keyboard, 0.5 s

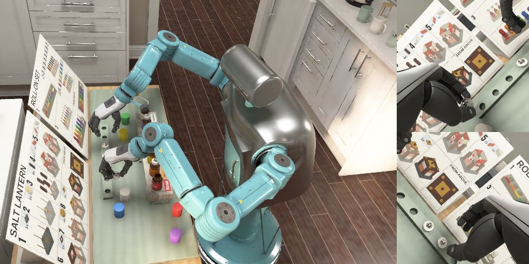R -205 893 913, -5 100 -3, -91 -6 -41, 39, tips 15 20 125, 21 74 126, 4 74 126. L -139 884 721, -7 100 0, 99 7 10, 16, tips 15 -30 124, 21 -60 125, 4 -62 125. Base. Camera 996, 9 68 73, 99 -13 0

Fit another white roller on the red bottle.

R> a4 f31 s3 e1 x1 L> d104 r15 w12 e11 x15
